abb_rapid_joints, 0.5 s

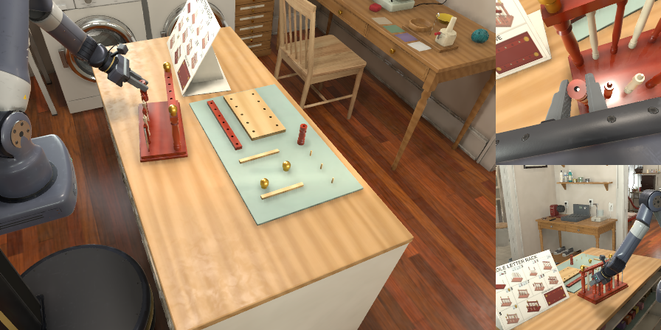R joints -55 44 98 -73 44 126, 453 305 113, 71 -16 -69, -21 -98 1, 22. Torso joints 575. Base. Camera 288 -871 891, 31 63 -71, 91 -40 4
MoveAbsJ [-55.2,44.1,98.4,-73.4,44.4,126.2], vmax, fine, tool0;
g_MoveTo 22.5;
Set_torso [575.3];
Set_base [0.0,0.0,0.0];

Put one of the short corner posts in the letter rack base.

MoveAbsJ [-55.0,44.7,98.3,-73.2,44.0,126.0], vmax, fine, tool0;
g_MoveTo 0.4;
Set_base [0.0,0.1,0.0];
